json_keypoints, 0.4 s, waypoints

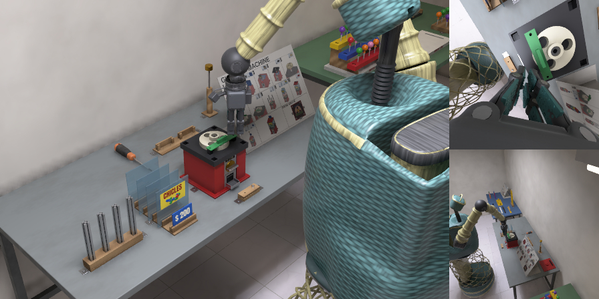R 555 48 233, 0 0 -100, 85 -53 0, 8. Base. Camera -712 978 1191, 68 -48 -55, -58 -82 0
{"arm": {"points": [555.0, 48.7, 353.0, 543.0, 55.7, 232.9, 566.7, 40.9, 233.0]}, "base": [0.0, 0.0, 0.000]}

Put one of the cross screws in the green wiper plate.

{"arm": {"points": [610.7, 29.3, 352.0, 606.3, 37.8, 232.0, 614.6, 19.2, 232.1]}}
